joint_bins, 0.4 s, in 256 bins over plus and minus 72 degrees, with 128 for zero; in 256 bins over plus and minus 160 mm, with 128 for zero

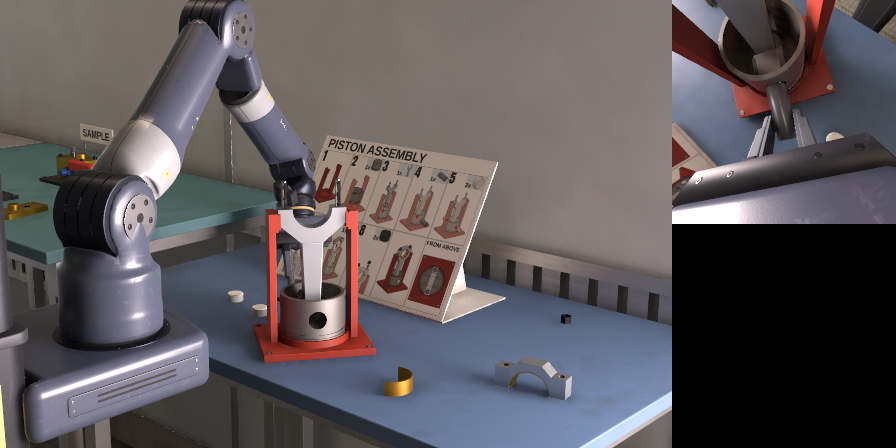R joints -16 55 78 -19 72 151, 483 50 65, -28 -41 -87, -82 57 0, 28. Torso joints 523. Base. Camera -734 -1214 624, 69 68 -25, 70 -72 0

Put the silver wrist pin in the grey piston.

129 127 130 127 127 128 1 128 128 128 128
